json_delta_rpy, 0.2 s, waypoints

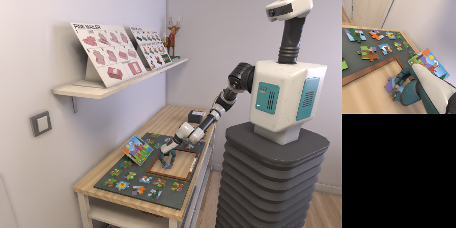R 253 -429 45, -4 0 -100, 91 -40 -3, 21, tips 15 29 124, 24 65 125, 6 65 125, -10 39 63, -21 38 57. Base. Camera 764 480 742, -47 -81 -36, -87 50 1

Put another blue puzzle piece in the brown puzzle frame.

{"arm": {"position": {"x": 47.3, "y": 3.8, "z": 26.9}, "rotation": {"roll": 0.1, "pitch": -0.3, "yaw": 0.1}, "grip": 0.23, "thumb": {"thumb_x": 0.0, "thumb_y": -0.7, "thumb_z": 0.1}, "index": {"index_x": 0.0, "index_y": 0.1, "index_z": 0.0}, "middle": {"middle_x": 0.0, "middle_y": -0.6, "middle_z": 0.0}, "ring": {"ring_x": 0.0, "ring_y": 0.0, "ring_z": 2.2}, "little": {"little_x": -0.3, "little_y": 0.5, "little_z": 1.9}}, "base": {"forward": -0.3, "left": 0.1, "turn_left": 0.0}}
